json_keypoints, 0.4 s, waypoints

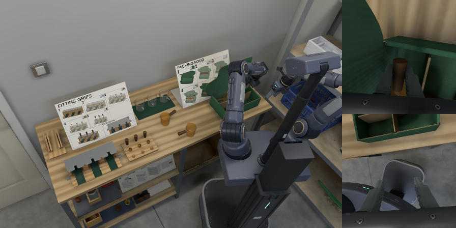R 315 -94 1132, 11 26 -96, 36 -91 -20, 50. L 576 -48 962, 31 13 -94, -85 -40 -33, 19. Base. Camera -771 652 2323, 63 -9 -77, -8 -100 5
{"right": {"points": [301.8, -125.0, 1247.6, 302.9, -62.2, 1139.5, 327.8, -126.4, 1125.3]}, "left": {"points": [539.3, -63.9, 1075.0, 559.3, -55.8, 955.3, 593.0, -40.0, 968.5]}, "base": [0.0, 0.0, 0.000]}

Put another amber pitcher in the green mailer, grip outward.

{"right": {"points": [301.7, -125.7, 1247.1, 302.8, -62.9, 1139.0, 327.8, -127.1, 1124.8]}, "left": {"points": [542.8, -61.8, 1027.0, 570.7, -50.4, 910.4, 588.2, -42.3, 917.2]}, "base": [0.0, 0.1, -0.001]}
